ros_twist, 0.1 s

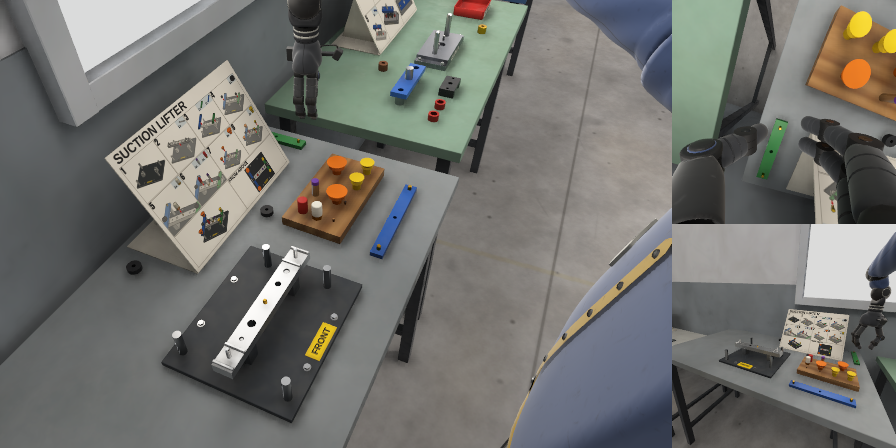R 943 -409 136, -3 1 -100, -49 87 2, 42, tips 0 -33 176, 15 31 178, -15 31 178. Base. Camera 181 466 856, 43 -56 -71, -79 -61 0

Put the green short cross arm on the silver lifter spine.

twist: {linear: {x: 0.206, y: 0.009, z: -0.035}, angular: {x: 0.00, y: 0.00, z: -0.37}}
gripper: {position: 0.042}
thumb: {thumb_x: 0.000, thumb_y: 0.000, thumb_z: 0.000}
index: {index_x: 0.000, index_y: 0.000, index_z: 0.000}
middle: {middle_x: 0.000, middle_y: 0.000, middle_z: 0.000}
cmd_vel: {linear: {x: 0.000, y: 0.000}, angular: {z: 0.00}}
